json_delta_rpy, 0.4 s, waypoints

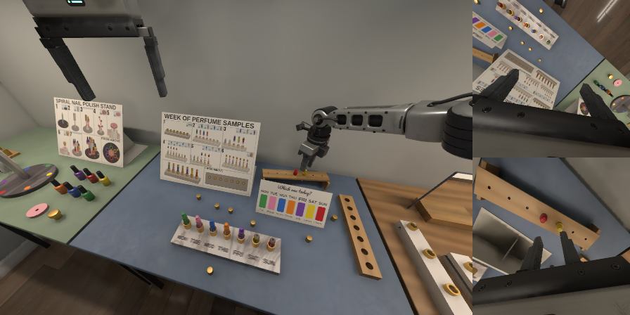R 532 -361 119, 0 0 -100, 48 -88 0, 32. L 431 130 462, 0 0 -100, 0 100 0, 110. Base. Camera 124 -14 548, 76 -12 -64, -16 -99 0

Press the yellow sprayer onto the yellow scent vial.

{"right": {"position": {"x": 9.4, "y": -14.4, "z": -12.4}, "rotation": {"roll": -0.4, "pitch": 0.1, "yaw": 3.7}}, "left": {"position": {"x": -0.1, "y": 0.1, "z": 0.0}}, "base": {"forward": -0.1, "left": 0.0, "turn_left": 0.0}}
